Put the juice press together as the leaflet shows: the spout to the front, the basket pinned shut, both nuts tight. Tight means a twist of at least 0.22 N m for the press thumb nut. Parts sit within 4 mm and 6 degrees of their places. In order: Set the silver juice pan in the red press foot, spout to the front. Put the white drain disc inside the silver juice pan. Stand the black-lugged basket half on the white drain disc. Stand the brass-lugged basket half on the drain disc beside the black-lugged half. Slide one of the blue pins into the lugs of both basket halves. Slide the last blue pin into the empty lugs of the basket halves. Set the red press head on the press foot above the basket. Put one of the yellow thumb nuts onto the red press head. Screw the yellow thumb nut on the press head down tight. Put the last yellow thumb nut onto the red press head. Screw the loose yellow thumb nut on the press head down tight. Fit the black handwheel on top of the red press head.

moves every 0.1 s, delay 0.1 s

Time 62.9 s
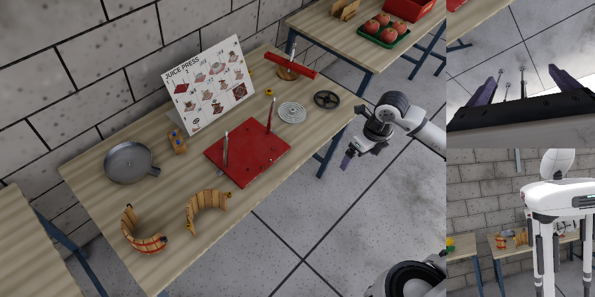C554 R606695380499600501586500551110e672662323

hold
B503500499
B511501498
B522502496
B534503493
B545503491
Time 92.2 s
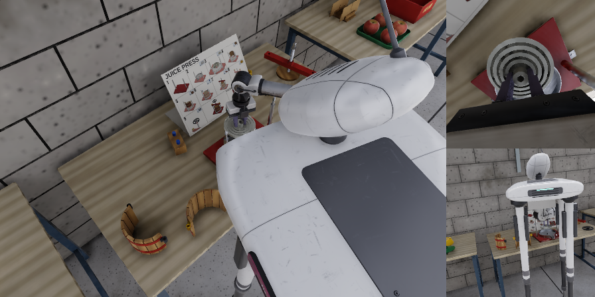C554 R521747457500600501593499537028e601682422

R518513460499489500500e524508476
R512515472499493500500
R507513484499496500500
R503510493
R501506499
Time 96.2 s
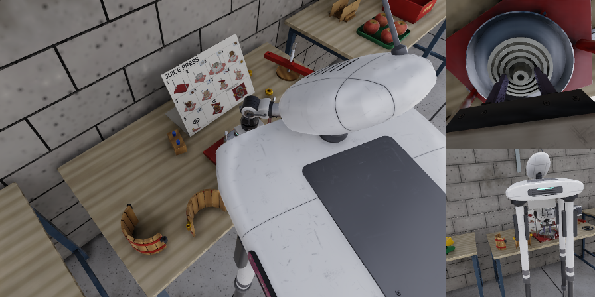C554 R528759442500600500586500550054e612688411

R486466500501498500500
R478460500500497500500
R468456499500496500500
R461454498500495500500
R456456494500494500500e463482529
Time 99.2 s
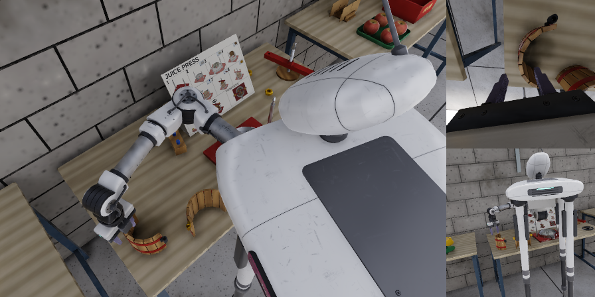C554 R428730333500600501548499588054e477666409

hold
R500501500
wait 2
R501504500500499500486
R503508500
R504515500
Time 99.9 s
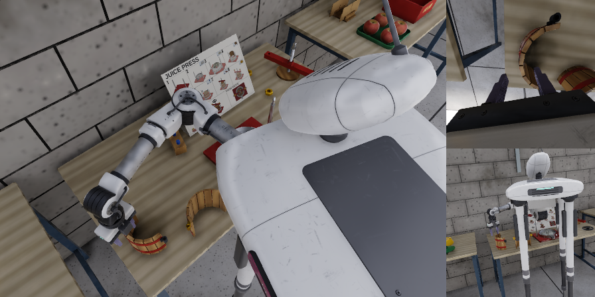C554 R428732333500600500548500588054e476667409

R504520499
R503522499
R502521500
R501516500
R501510500
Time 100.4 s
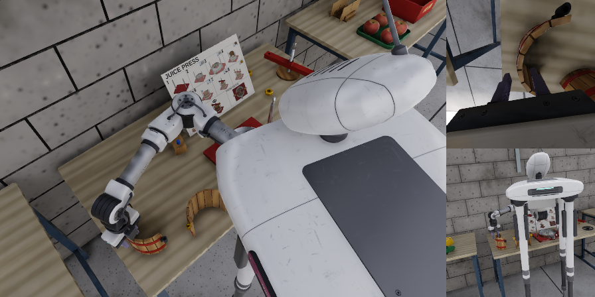C554 R430741333500600500547500588040e476671410

R500504500
hold
hold
R500500500
R500500500500500500460
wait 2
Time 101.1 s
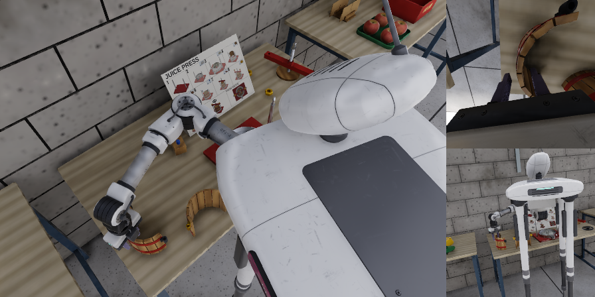C554 R430744333500600500548500588040e476673410

hold
hold
hold
hold
hold
hold
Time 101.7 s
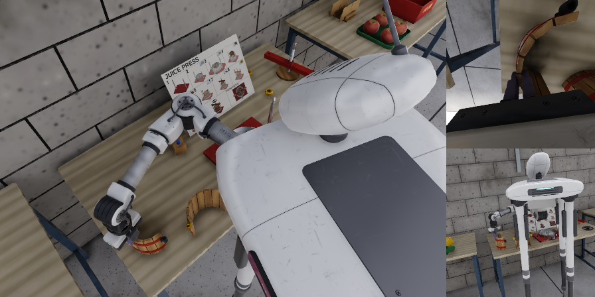C554 R430744333500600500548500588009e476673410

R500496500
R501492501
R502485506500502500500
R504479514500504500500
R507474527500507499500
R511473539500510500500
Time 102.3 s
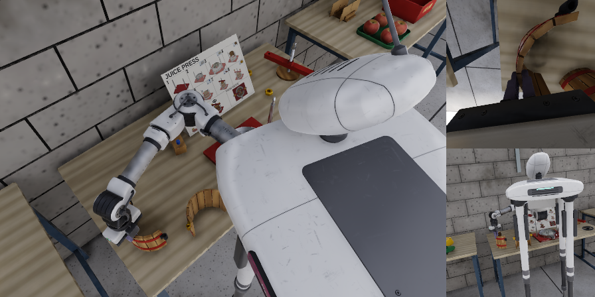C554 R431739336500600500550500587009e478670412

R514475551500514500500
R517476559501516500500
R517477562501517499500
R518478563501517499500
R518478563500516500500
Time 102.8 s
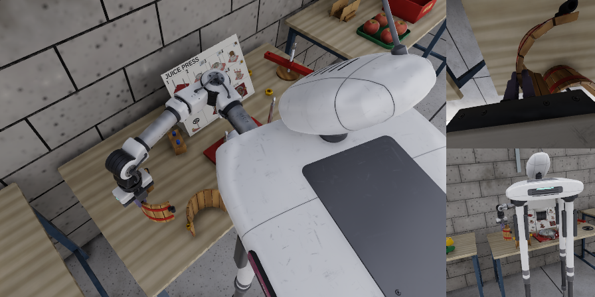C554 R438726362500600500569500572009e499663428

R518477563500516500500
R518477563500517500500
R518478562501517499500
R519479562501517499500
R520480562501517500500
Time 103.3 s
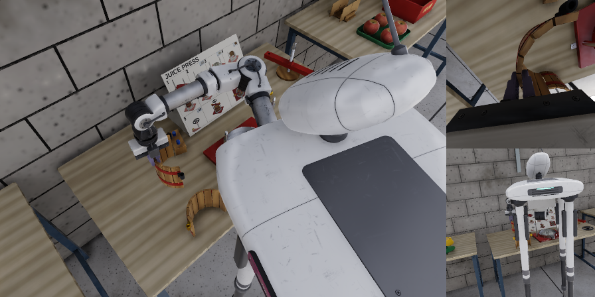C554 R447715394500600499587500549009e526659437

R523485561501517500500
R527489561501517500500
R531494560500517499500
R534497559500517499500
R535499558500517499500
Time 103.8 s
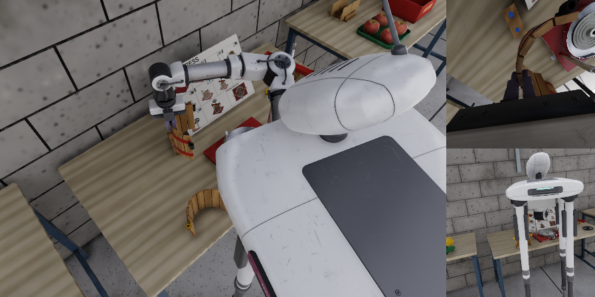C554 R459709425500600500598500520009e548657439

R535499559501517500500
R535499559501517500500
R536500558501516500500
R536500555500517499500
R536502549500517499500
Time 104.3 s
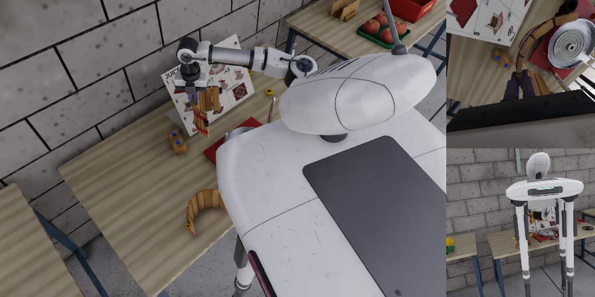C554 R477709456500600500600500490009e564659437

R537506533501517499500
R539511513501517500500
R540517489501517500500
R540523472500516499500
R538526464500514499500e543512481
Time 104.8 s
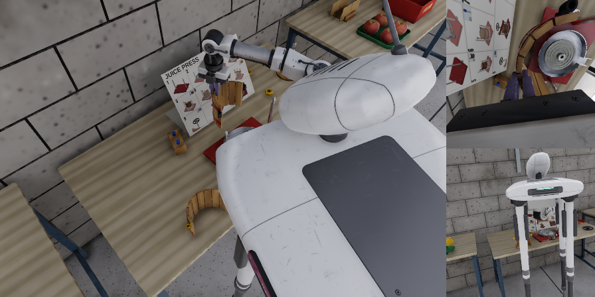C554 R496714469500600500592500460009e579661433

R533526466499513499500e539513481
R524524474499510500500e528512485
R515520482499506499500e517506490
R508514491500503499500
R503509497
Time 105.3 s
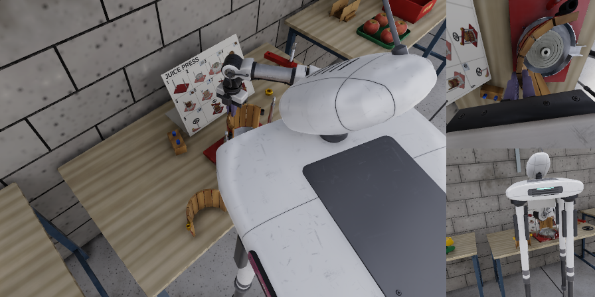C554 R511727454500600500582500443009e596666424

hold
hold
hold
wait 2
R500500499
R500503499
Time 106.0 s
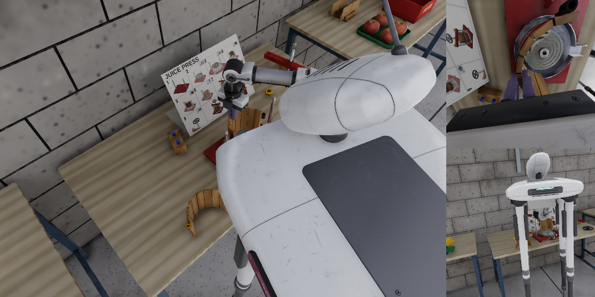C554 R512729453501600500581499442009e597667424

R501505499
R501505499
R501504498
R501505498
R501505499
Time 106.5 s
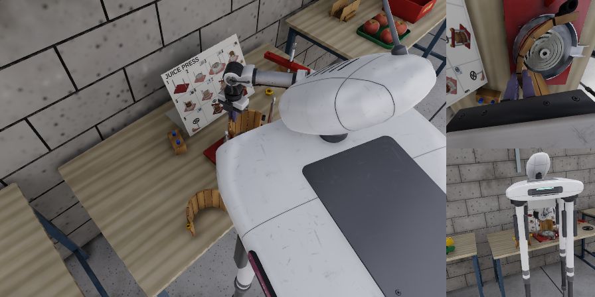C554 R512732453501600500581499442009e597668424

R501505499
R501505499
R501505498
R501505499
R501505499
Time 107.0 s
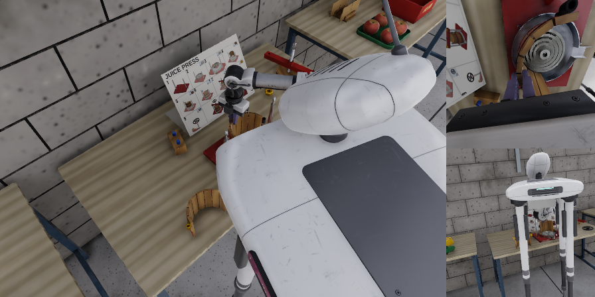C554 R512735452500600500581500442009e598670424

R501505499
R500505499
R500505500
R500505500
R500503500
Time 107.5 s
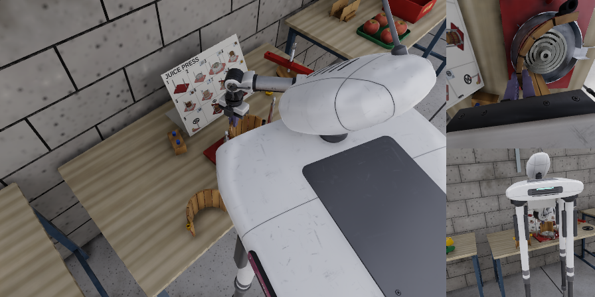C554 R513738452500600500581499442009e598671424

hold
R500499500
hold
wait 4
R500500500500500500531
hold
